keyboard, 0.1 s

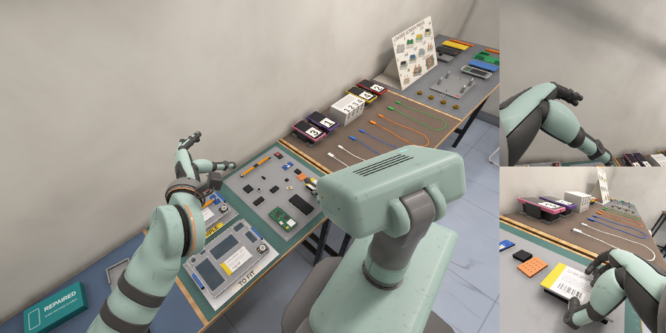R 217 921 717, -35 85 40, 75 -1 66, 28, tips 13 12 91, 13 68 92, 5 37 57. L -101 379 400, 54 37 75, 73 24 -64, 81, tips 13 10 103, 18 -89 104, 3 -89 105. Base. Camera 942, -5 73 68, 100 7 0

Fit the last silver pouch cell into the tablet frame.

R> a10 r8 s8 q3 x15 thumb 1 2 0 index 1 -1 0
